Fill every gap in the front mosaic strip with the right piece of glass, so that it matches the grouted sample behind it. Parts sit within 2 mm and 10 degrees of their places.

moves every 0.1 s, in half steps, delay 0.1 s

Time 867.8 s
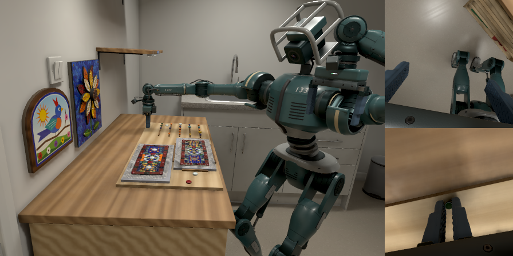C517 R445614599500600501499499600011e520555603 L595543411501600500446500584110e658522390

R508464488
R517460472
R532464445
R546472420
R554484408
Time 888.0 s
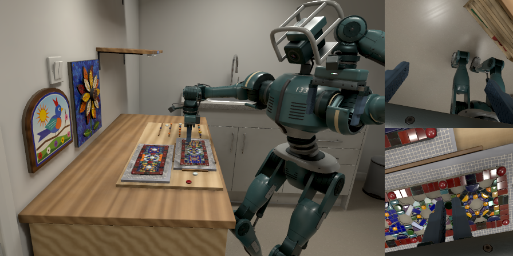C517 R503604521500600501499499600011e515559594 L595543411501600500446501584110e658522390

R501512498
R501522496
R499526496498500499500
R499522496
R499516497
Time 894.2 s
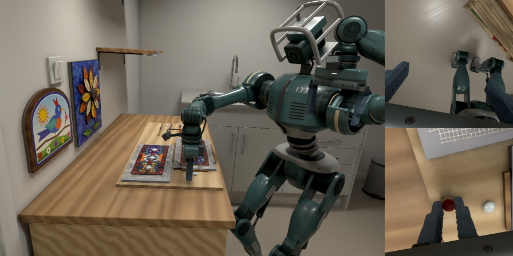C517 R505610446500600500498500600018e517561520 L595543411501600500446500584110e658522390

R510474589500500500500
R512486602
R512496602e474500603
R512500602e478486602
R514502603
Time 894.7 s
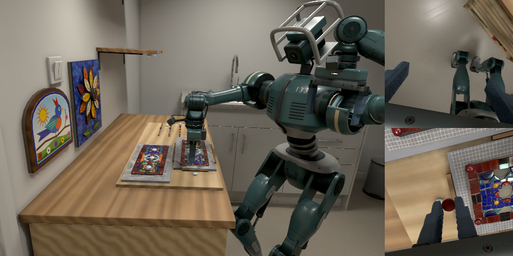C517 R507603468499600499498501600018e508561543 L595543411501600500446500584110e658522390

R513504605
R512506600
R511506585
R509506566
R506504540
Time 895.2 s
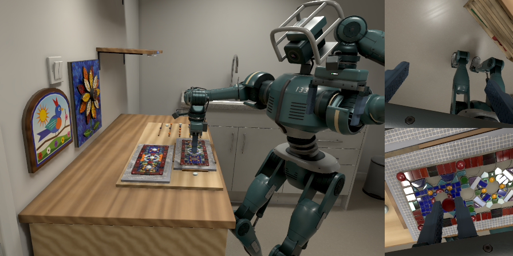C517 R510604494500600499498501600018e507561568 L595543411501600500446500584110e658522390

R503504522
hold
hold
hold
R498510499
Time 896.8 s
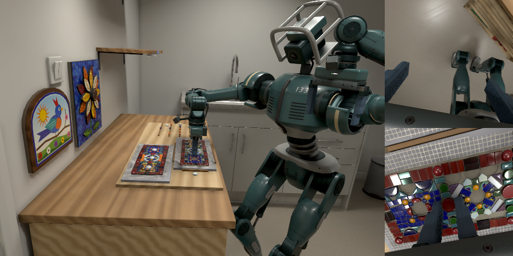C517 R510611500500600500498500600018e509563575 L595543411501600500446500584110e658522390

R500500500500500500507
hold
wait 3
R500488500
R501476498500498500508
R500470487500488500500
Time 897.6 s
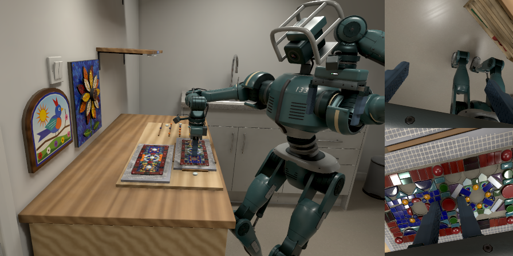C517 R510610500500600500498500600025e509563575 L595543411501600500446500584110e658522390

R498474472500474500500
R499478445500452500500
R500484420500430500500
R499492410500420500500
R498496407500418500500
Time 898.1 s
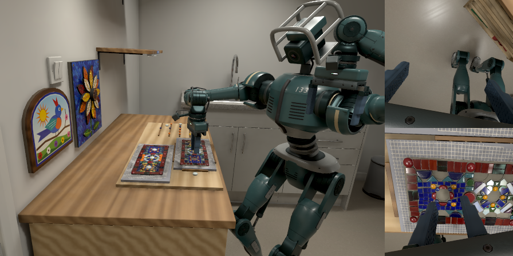C517 R510604489500600500465500594033e507560563 L595543411501600500446501584110e658522390

R499502410498418499500
R501508412498420499500
R499512424497432501500
R498514441499448502500
R499514462500466500500
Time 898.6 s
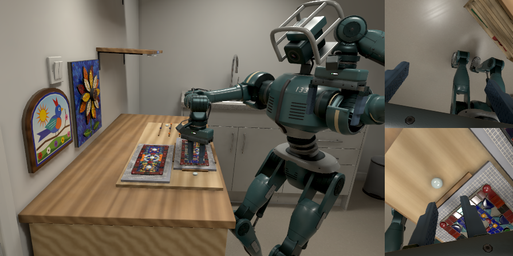C517 R511605466501600500413501548033e508559541 L595543411501600500446501584110e658522390

R500512479498482499500
hold
R498502499499498502500
hold
R500500500500500500500
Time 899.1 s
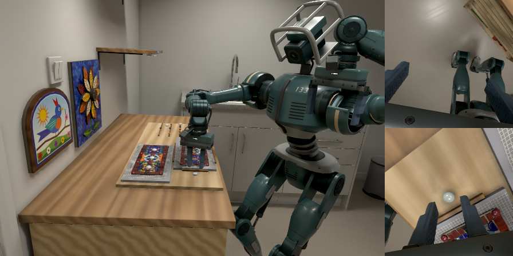C517 R510607460500600500406501533033e510559536 L595543411501600500446501584110e658522390

R500504500500500500496
R500518500
R502532501
R502534501
R500524500
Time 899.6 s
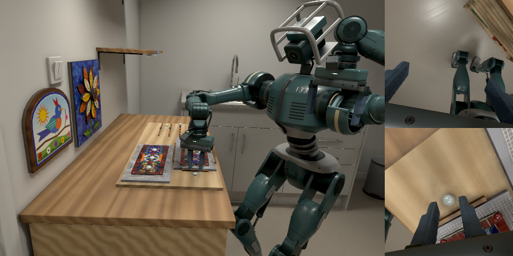C517 R511611460500600500405500532029e510560536 L595543411501600500446500584110e658522390

hold
R500504500
hold
R500502500500500500471
hold
hold
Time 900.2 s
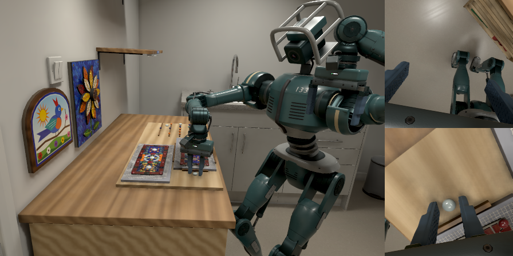C517 R511614460500600500405500533029e510562536 L595543411501600500446500584110e658522390

hold
hold
hold
hold
hold
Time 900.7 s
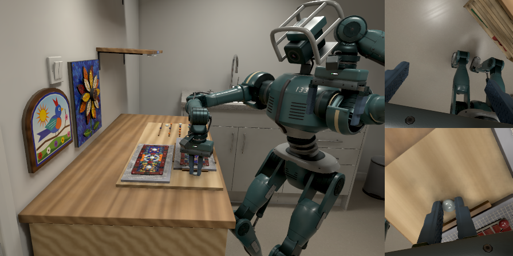C517 R511614460500600500405500533018e510562536 L595543411501600500446500584110e658522390

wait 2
R500488500
R499474502
R500462513
R500460527
R500464552
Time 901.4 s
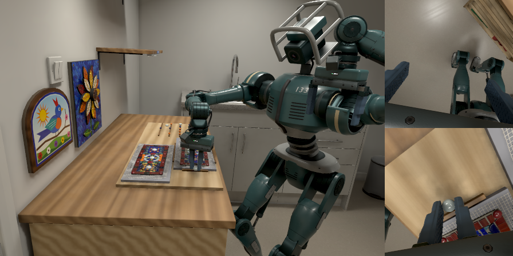C517 R511608462500600500405500533018e510560537 L595543411501600500446500584110e658522390

R501474576
R499486588
R500496586
R502502574
R501506557
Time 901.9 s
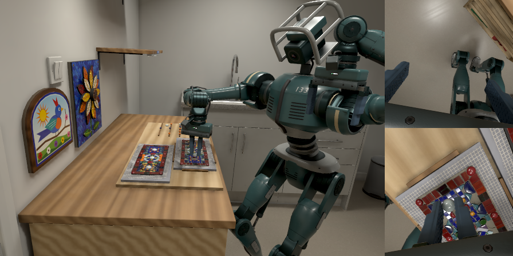C517 R510603482500600499405500533018e506558555 L595543411501600500446500584110e658522390

R499506535
R500506519
R499504508
hold
hold
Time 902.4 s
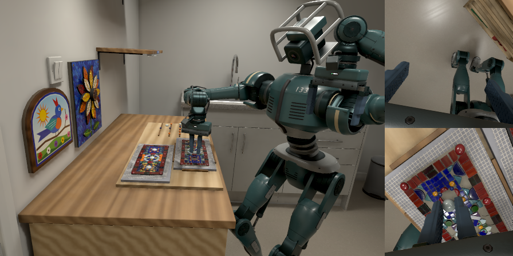C517 R510605489500600500405500533018e506559564 L595543411501600500446500584110e658522390

hold
R501510498
R501520498
R500524500
R500522500
R500516500
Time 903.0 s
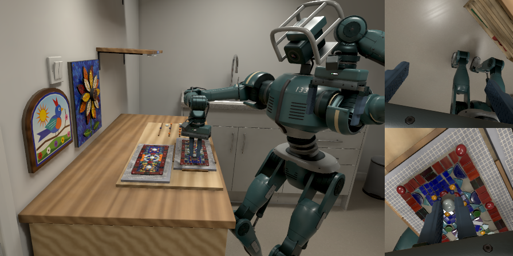C517 R510608489500600500405500533018e507560564 L595543411501600500446500584110e658522390

R498510499
R498506499
R500504500
hold
hold
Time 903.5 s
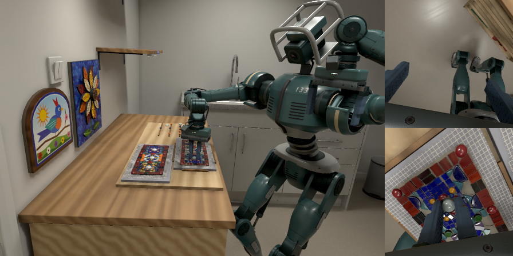C517 R510611489500600500405500533018e507561564 L595543411501600500446500584110e658522390

hold
R500500500500500500510
R500500500500500500507
hold
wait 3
R500488500
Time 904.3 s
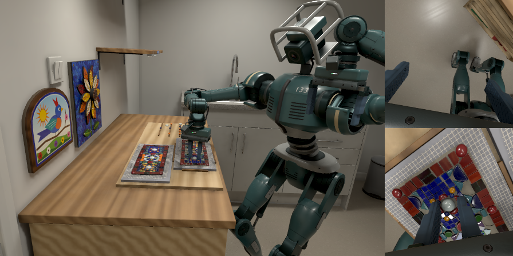C517 R510611489500600500405500533025e507561564 L595543411501600500446500584110e658522390

R499476502500502500509
R496470513500504500500
R492474533500508500500
R482480564500514500500
R473484590500520500500
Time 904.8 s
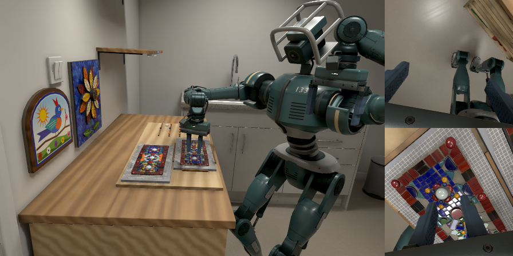C517 R509605494500600500407500537034e507559567 L595543411501600500446500584110e658522390

R469490605500522500500
R469498605501522498500
R467500605501524498500
R469500604500524500500
R469500604500524500500
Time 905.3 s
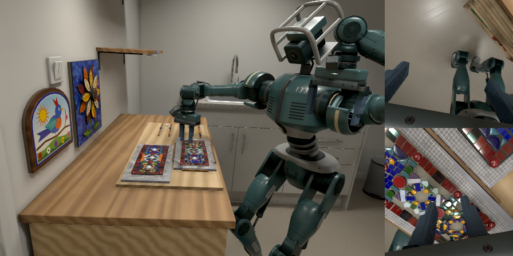C517 R500603521501600499417501555034e513556592 L595543411501600500446500584110e658522390

R469500604500524500500
R469500604501524498500
R469500605500524500500
R467500605500524500500
R469500604500522500500
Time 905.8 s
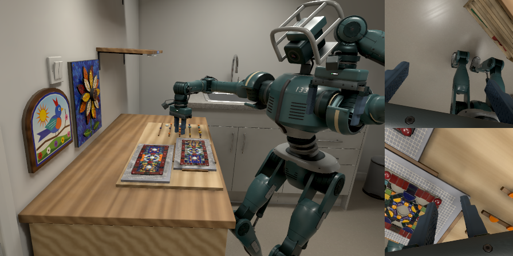C517 R491603549500600499431501572034e527550613 L595543411501600500446500584110e658522390

R467500603500522500500
R469500604502524501500
R469500604500524500500
R467500603500524500500
R467502605500524500500
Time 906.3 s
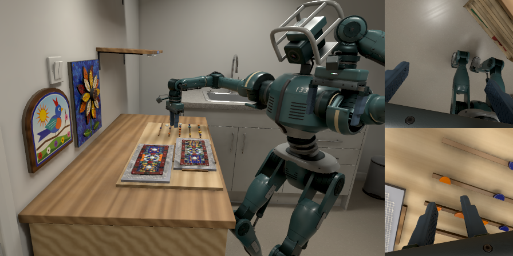C517 R482603576500600499448501585034e540544623 L595543411501600500446500584110e658522390

R467504603502522501500e521496513
R469508604502522501500e513504511
R469510599500524500500e509504505
R473512584500520500500e500498500
R479516567500514500500
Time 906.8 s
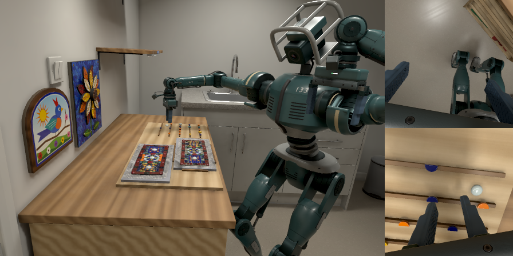C517 R473605603500600499467501594034e545543626 L595543411501600500446500584110e658522390

R487512542502510501500
R493508523
R498504508
R499502502500500500500
hold
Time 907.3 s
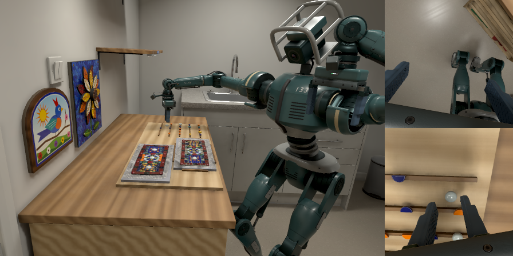C517 R471607611500600500473500596034e544543626 L595543411501600500446500584110e658522390

hold
R497516501502500501496
R497532503
R499532504
R499522502
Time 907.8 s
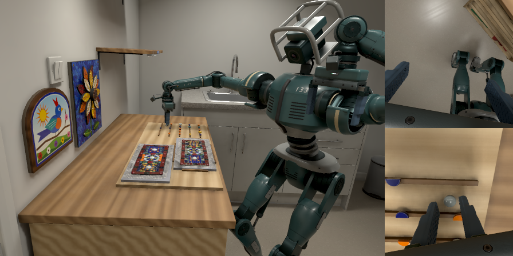C517 R471611612500600500473500596030e544543626 L595543411501600500446500584110e658522390

R499512502
hold
hold
R501500498500500500470
hold
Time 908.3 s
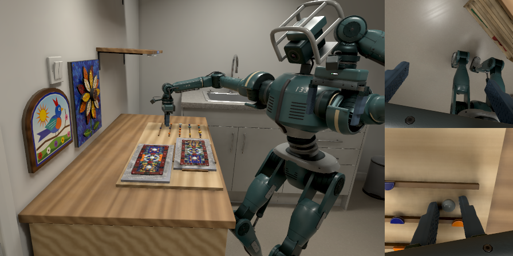C517 R470614612500600500473500596030e543544625 L595543411501600500446500584110e658522390

hold
hold
hold
hold
R499488502
R503476499
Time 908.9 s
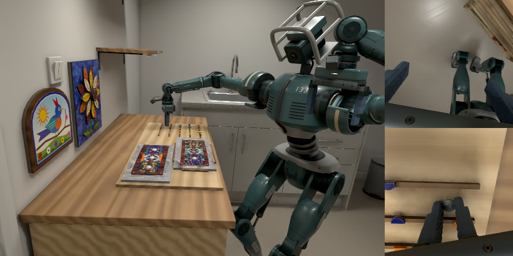C517 R471613612500600500473500596018e543544625 L595543411501600500446500584110e658522390

R507464485
R512458468
R522462436
R533472410
R539486397
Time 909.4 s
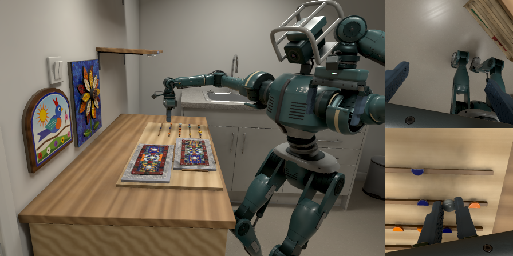C517 R474604602500600500473499596018e545542626 L595543411501600500446501584110e658522390

R540494393500500500500
R540500395
R540500395
R538500393
R538500394
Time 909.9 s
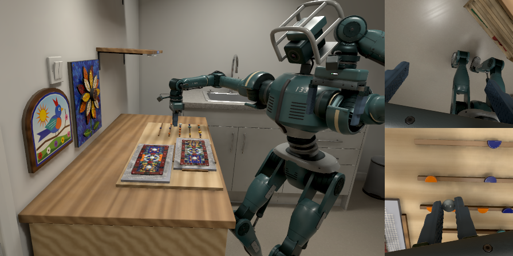C517 R485603574499600501473499596018e542543625 L595543411501600500446501584110e658522390

R538502394
R537500396
R538500394500500500500
R538500394e440524443
R538500393e438518436
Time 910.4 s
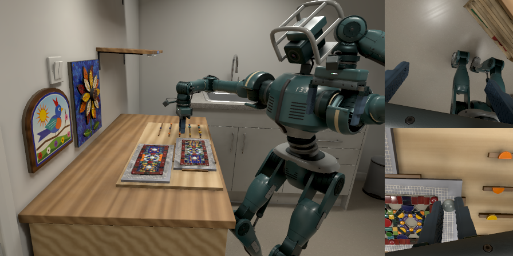C517 R496603546499600500473500596018e530549616 L595543411501600500446501584110e658522390

R537500396500500500500e441520429
R539502397
R538504399
R532504412
R523504434500500500500
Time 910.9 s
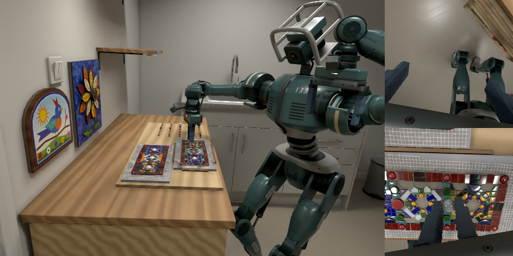C517 R506603519500600501473499596018e515555595 L595543411501600500446501584110e658522390

R515504459
R507504477
R501502490
hold
hold
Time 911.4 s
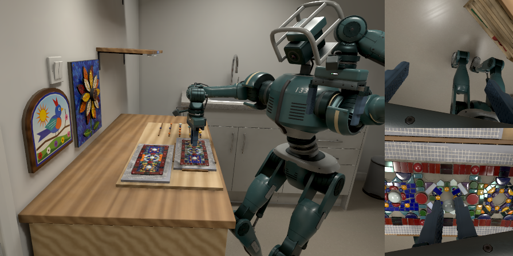C517 R509604511500600501473499596018e511557585 L595543411501600500446501584110e658522390

hold
R501510498
R501522496498500499500
R501526496
R501522498
R501516498
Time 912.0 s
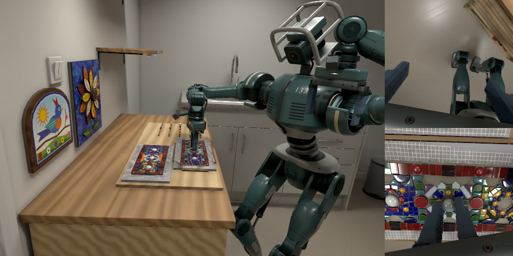C517 R509608510500600500473500596018e511559585 L595543411501600500446500584110e658522390

R500510500
R500506500
R500504500
hold
hold
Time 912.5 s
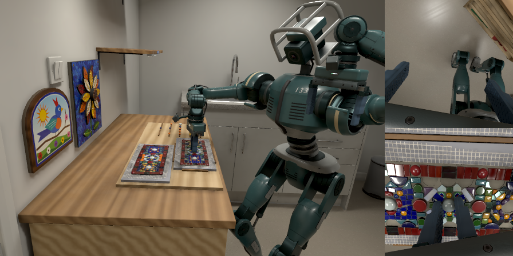C517 R509611510500600500473500596018e511560585 L595543411501600500446500584110e658522390

hold
R500500500500500500510
R500500500500500500507
hold
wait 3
R500488500
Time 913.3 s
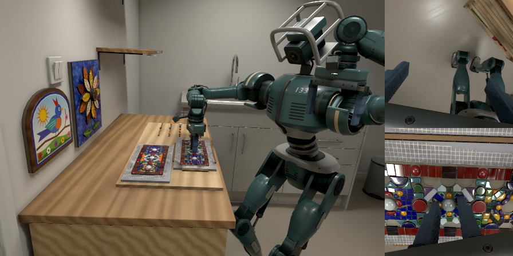C517 R509611510500600500473500596025e511560585 L595543411501600500446500584110e658522390

R501476503500500500509
R499472516
R494474534
R488478565
R484484596
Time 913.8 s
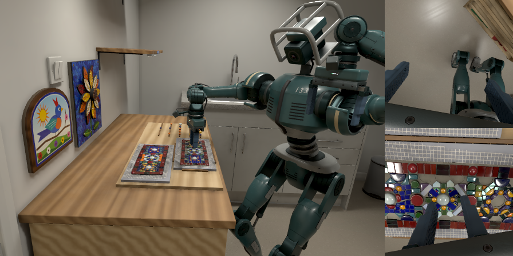C517 R509605513500600500473500596034e512558588 L595543411501600500446500584110e658522390

R484492610
R484496610
R484500610501500498500
R482500610
R482500610
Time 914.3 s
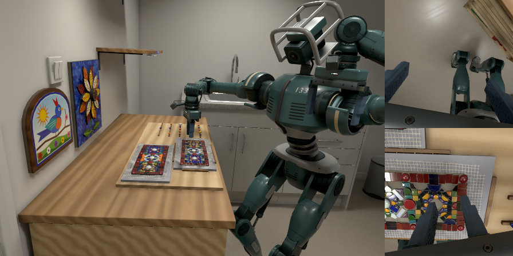C517 R504603541500600500473500596034e527551612 L595543411501600500446500584110e658522390

R482500610
R483500608500500500500
R482500610
R483500608
R482502610e561480526
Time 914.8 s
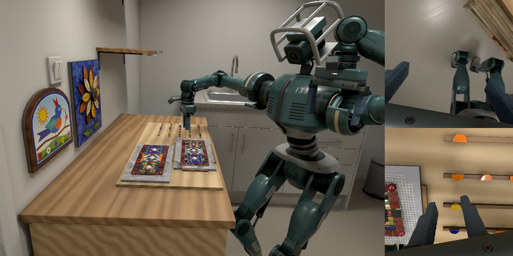C517 R499603570500600499473501596034e547541627 L595543411501600500446500584110e658522390

R482502610e551486518
R483502608e544488514
R483504608500500500500e535488509
R483506608e525492506
R486508590e518494504
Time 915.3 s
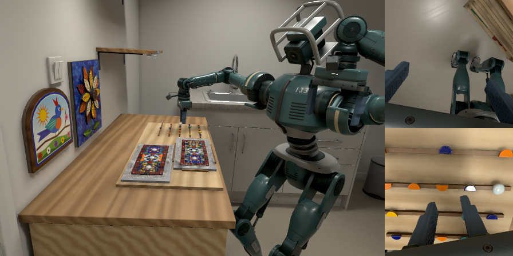C517 R494603599500600499473501596034e560537632 L595543411501600500445500584110e658522390

R489508568e508500502
R493506542
R495504523
hold
hold
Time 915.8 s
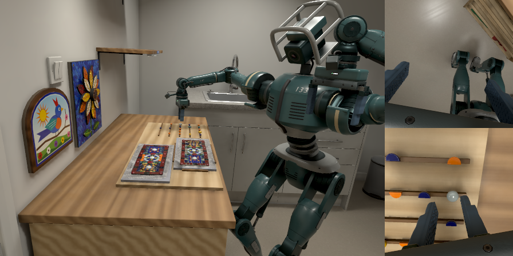C517 R491605615500600500473501596034e563536633 L595543411501600500446500584110e658522390

R500500500
hold
R500504500500500500496
R499516502
R499530504
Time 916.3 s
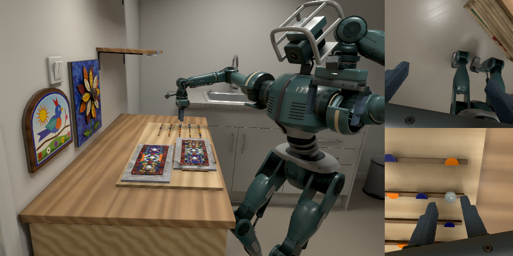C517 R491606616500600500473500596030e563536633 L595543411501600500446500584110e658522390

R499530504502500501500
R499522502
R500512500
hold
hold
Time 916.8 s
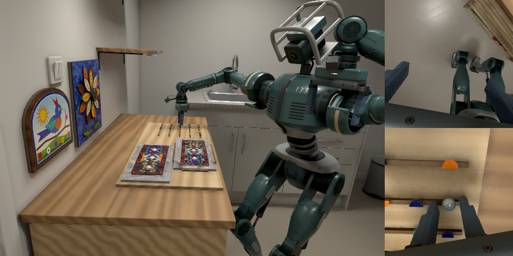C517 R491612616500600501473499596030e561537633 L595543411501600500446500584110e658522390

R498500499500500500470
hold
R500500500
hold
hold
hold
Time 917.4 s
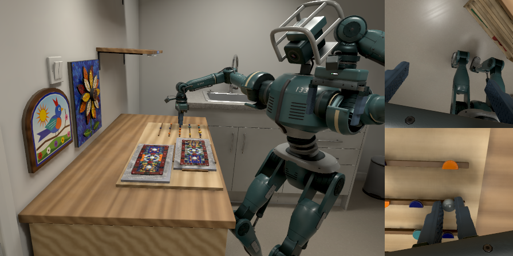C517 R491612616500600501473499596018e561537633 L595543411501600500446500584110e658522390

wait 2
R500488500
R501476498
R504468487
R507468471
R512472443
